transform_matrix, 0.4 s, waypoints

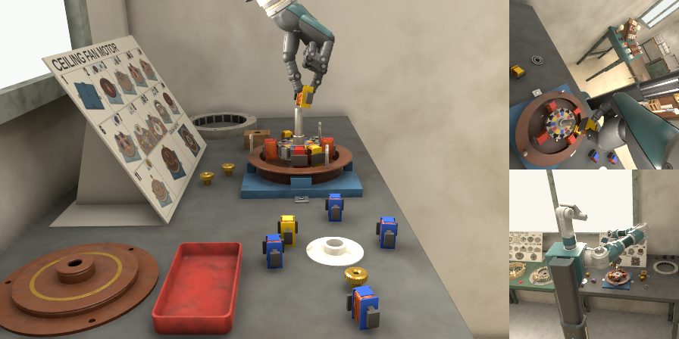R 447 -158 181, 7 22 -97, -93 -34 -14, 3, tips 15 35 124, 16 60 125, 6 44 64, -10 42 57, -22 41 52. Base. Camera 487 688 332, 6 -94 -34, -100 -5 -4
matrix: 0.366 -0.928 0.068 0.447 -0.913 -0.345 0.216 -0.158 -0.177 -0.141 -0.974 0.181; gripper: 0.003; thumb: 0.015 0.035 0.124; index: 0.016 0.060 0.125; middle: 0.006 0.044 0.064; ring: -0.010 0.042 0.057; little: -0.022 0.041 0.052
base: 0.000 0.000 0.000

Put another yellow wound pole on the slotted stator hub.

matrix: 0.486 -0.870 0.081 0.477 -0.856 -0.456 0.243 -0.218 -0.174 -0.188 -0.967 0.159; gripper: 0.000; thumb: 0.020 0.073 0.103; index: 0.024 0.023 0.103; ring: -0.010 0.042 0.056; little: -0.021 0.042 0.051
base: -0.001 -0.001 0.000
